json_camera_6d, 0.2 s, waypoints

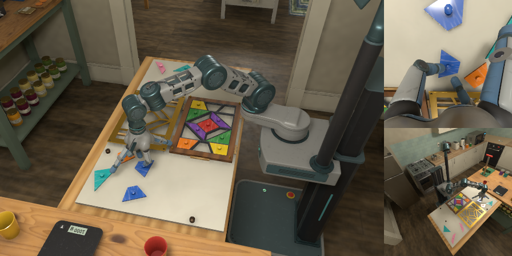R -192 119 1282, 0 72 70, -56 -58 60, 26, tips 0 -23 157, 124 0 138, 0 22 158, -124 0 138. Base. Camera 1894, 0 -72 -70
{"arm": {"position": [-0.192, 0.119, 1.282], "rotation": [-0.830, 0.393, -0.397, -0.558, -0.578, 0.595], "gripper": 0.026, "thumb": [0.000, -0.023, 0.157], "index": [0.124, 0.000, 0.138], "middle": [0.000, 0.022, 0.158], "ring": [-0.124, 0.000, 0.138]}, "base": [0.000, 0.000, 0.000]}

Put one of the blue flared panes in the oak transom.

{"arm": {"position": [-0.192, 0.130, 1.291], "rotation": [-0.829, 0.393, -0.398, -0.559, -0.578, 0.594], "gripper": 0.026, "thumb": [0.000, -0.023, 0.157], "index": [0.124, 0.000, 0.138], "middle": [0.000, 0.022, 0.158], "ring": [-0.124, 0.000, 0.139]}, "base": [0.000, 0.000, 0.000]}
